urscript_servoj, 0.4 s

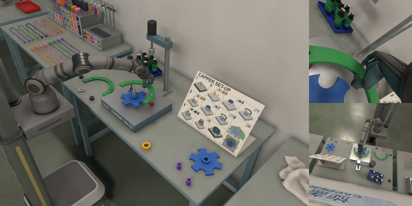R joints 47 59 38 68 -23 31 -20, 620 -204 120, -4 0 -100, 100 5 -4, 15, tips 15 20 91, 14 57 92, 5 38 53. Torso joints 586. Base. Camera -267 -1204 1082, 53 56 -63, 73 -68 1
servoj([0.8285, 1.0295, 0.6678, 1.1793, -0.4089, 0.5461, -0.3408])
rq_move(206)
set_thumb([0.015, 0.020, 0.091])
set_index([0.014, 0.057, 0.092])
set_middle([0.005, 0.038, 0.053])
set_torso([0.586])
set_base([0.000, 0.000, 0.0000])

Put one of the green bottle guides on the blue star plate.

servoj([0.8143, 1.0897, 0.6417, 1.1774, -0.4199, 0.4867, -0.3487])
rq_move(254)
set_thumb([0.014, 0.027, 0.088])
set_index([0.015, 0.050, 0.089])
set_middle([0.005, 0.037, 0.053])
